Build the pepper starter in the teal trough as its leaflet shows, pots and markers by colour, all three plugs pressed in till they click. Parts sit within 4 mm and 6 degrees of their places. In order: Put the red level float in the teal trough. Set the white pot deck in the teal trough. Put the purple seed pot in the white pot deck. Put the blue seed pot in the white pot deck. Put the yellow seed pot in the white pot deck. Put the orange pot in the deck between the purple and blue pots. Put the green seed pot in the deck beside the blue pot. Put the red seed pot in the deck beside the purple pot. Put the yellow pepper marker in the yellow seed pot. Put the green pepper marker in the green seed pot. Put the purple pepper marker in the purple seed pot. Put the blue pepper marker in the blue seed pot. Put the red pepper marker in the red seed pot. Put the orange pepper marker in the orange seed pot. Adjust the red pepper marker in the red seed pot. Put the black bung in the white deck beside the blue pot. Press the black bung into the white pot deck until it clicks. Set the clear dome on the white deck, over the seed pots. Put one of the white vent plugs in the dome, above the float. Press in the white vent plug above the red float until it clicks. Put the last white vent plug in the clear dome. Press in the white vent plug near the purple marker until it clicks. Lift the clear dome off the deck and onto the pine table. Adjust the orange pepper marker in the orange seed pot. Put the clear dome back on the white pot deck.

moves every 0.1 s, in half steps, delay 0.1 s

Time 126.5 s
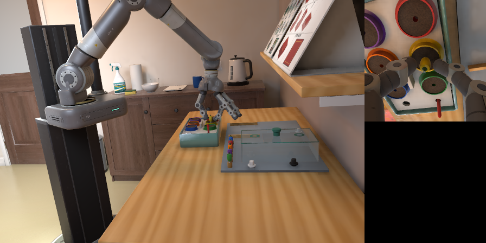C516 R524585569492600495589505455024t500475676i530623658m500522678r470623658e457456543

hold
hold
hold
hold
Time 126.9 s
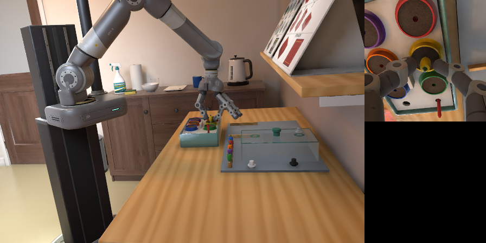C516 R524585569492600495589505455024t500475676i530624657m500522678r470624657e457456543

hold
R500488500
R500474500
R500466500
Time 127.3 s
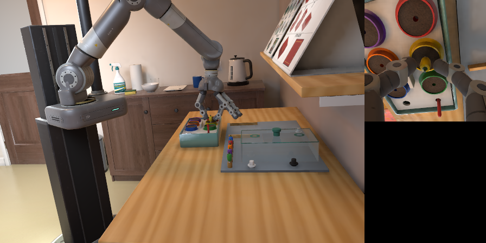C516 R524583569492600495589505455024t500475676i530624657m500522678r470624657e456455543

R501464496
R503470477500498500500
R502480454
R503490427501498498500
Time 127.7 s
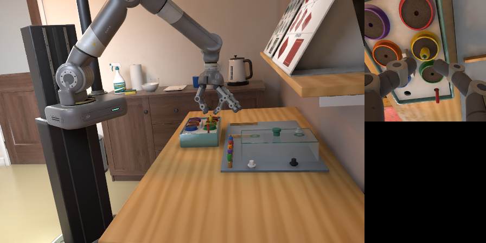C516 R524577567492600495590505456024t500475676i530624657m500522678r470624657e453452542

R505498408501496498500
R506500396501496498500
R507500395501496498500
R506502394501496498500
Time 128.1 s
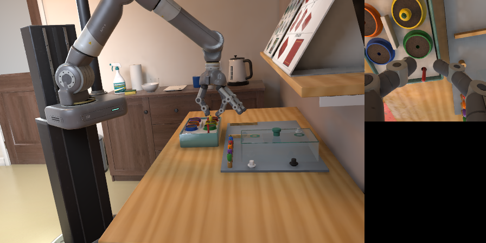C516 R525576546494600496591504458024t500475676i530624657m500522678r470624657e450450531

R506502394502496497500
R506500394502496497500
R506500394501496498500
R507500395501494498500
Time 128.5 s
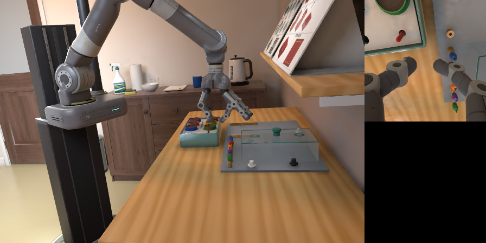C516 R527576525495600498592503461024t500475676i530624657m500522678r470624657e448451523

R507502395501494498500
R506502394502496497500
R505502395502496497500
R505506395501496498500
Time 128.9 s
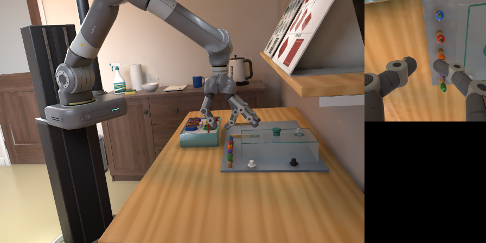C516 R528576501497600499594503465024t500475676i530624657m500522678r470624657e448454513

R507512399501496498500
R507524412
R505532431
R503532460
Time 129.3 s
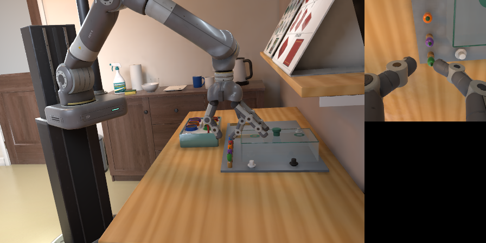C516 R529579479498600501595502468024t500475676i530624657m500522678r470624657e449460503

R501528483498498499500
R501516496
R500504500
hold
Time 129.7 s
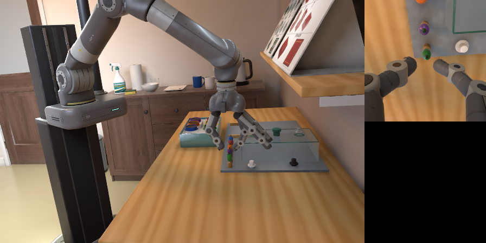C516 R530585474498600501595502469024t500475676i530624657m500522678r470624657e451464499

hold
hold
R500500500
R500504500e497506490
R500514500e500510490
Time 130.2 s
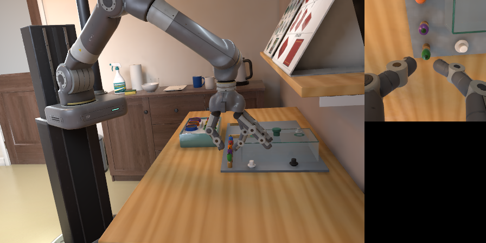C516 R530585474498600500595502469024t500475676i530624657m500522678r470624657e451464499

R500522500e506512492
R502530501e509512494
R500530500t500501500m500498499e509514494
R500526500501500498500t500502500i500496503m500495499r500495504e506512495
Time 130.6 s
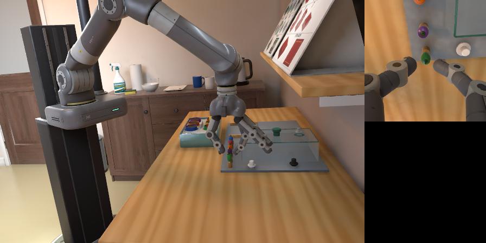C516 R530590474498600500595502469024t500475676i530624657m500522678r470624657e452466498

R497516500t500501500i500500499m500499500r500501500
R498506499t500502499i500497503m500497499r500497503
Rt500501500i500503498m500499500r500502498
R500500500t500503501m500497501r500502499
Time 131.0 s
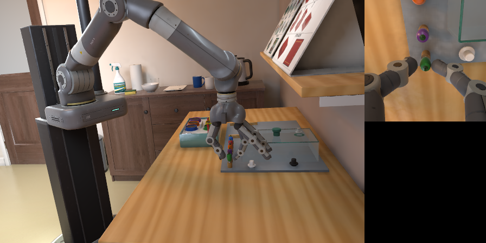C516 R530593474499600501595502469020t500476675i530623658m500519677r470623658e453468497

Rt500503501
Rt500504500m500496500
Rt500505500
Rt500503499i500499501m500496498r500499501
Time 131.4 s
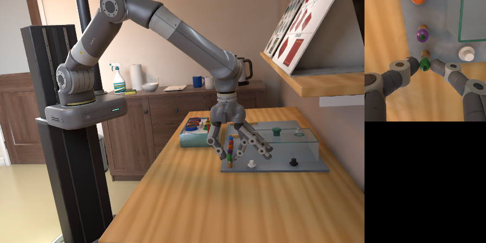C516 R530593474499600501595501469015t500479676i530625657m500517678r470624658e453468497

Ri500496503m500495498r500494505
Ri500495505r500493506
Ri500495504r500493506
Ri500493505r500493505
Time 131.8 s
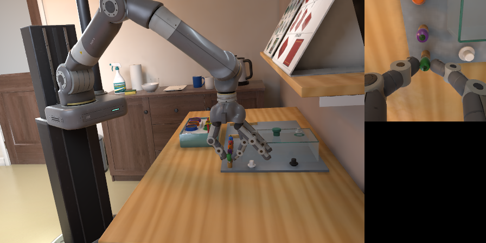C516 R530593474499600501595502469013t500480676i530621660m500517678r470620661e453468497

hold
Ri500494505r500497502
R500498500i500495503r500497502
R500488500
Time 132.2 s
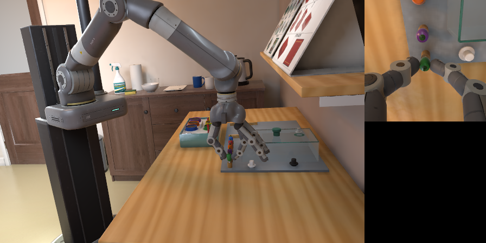C516 R530593474499600501595502469013t500480676i530614665m500516678r470613666e453468497

R500478500i500499500
R499470502i500500501
R499464504
R498454516500502500500
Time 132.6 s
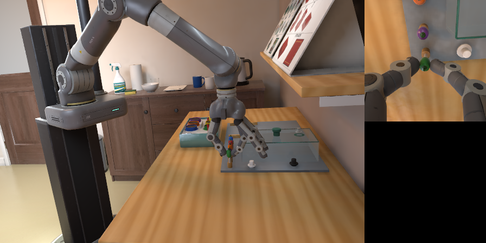C516 R530588474499600501595501469013t500480676i530612667m500516678r470611667e451465498

R496448535i500503497
R493450562500504500500i500505496
R491458584502506501500
R490472596500508503500i500499501
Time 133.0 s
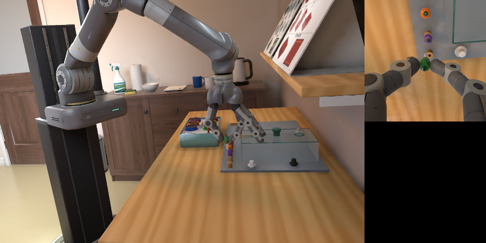C516 R529579482499600501594501467013t500480676i530613666m500516678r470611667e448459503

R490484598499508502500
R491492601500508500500i500498501
R488494601501508498500i500501499m500496499
R486498600500508500500
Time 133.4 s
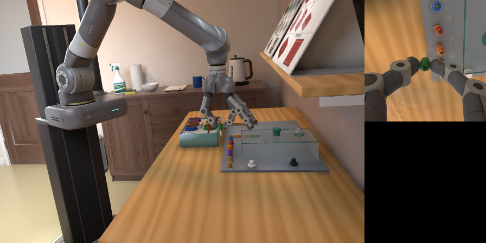C516 R527574504499600500592501461013t500480676i530613667m500516678r470611667e445452514

R488498601500508500500i500498501
R491498601500508500500
R489498600500508500500
R489500600503508500500
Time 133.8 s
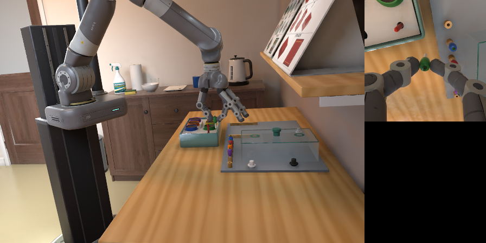C516 R524574529500600500589500454013t500480676i530611667m500516678r470611667e444447526

R489500597503508500500
R490506586
R491512571500502500500
R494518544500502500500
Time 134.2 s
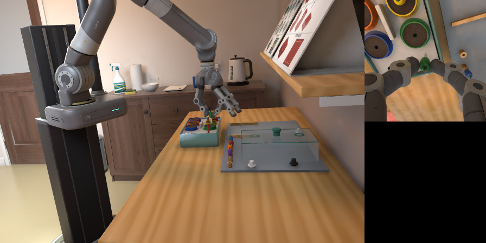C516 R522574547500600501587500450013t500480676i530611668m500516678r470611667e444446532

R497520520500502500500
R500514507
hold
hold
